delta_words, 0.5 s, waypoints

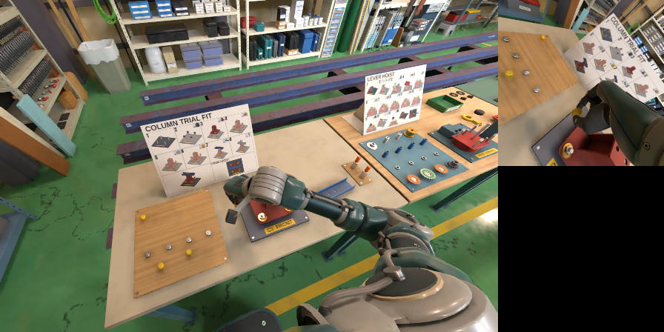R -39 549 312, 2 100 3, -73 0 68, 5, tips 15 32 124, 17 60 125, 7 45 63, -10 42 56, -22 42 51. Base. Head -20 49. Camera 1558, 0 76 65, 100 0 0

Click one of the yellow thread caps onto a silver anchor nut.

R right 73 up 51 away 87 tipaway 0 close 5t503516495i502484494m500500500r499501499l500500500 B500500500
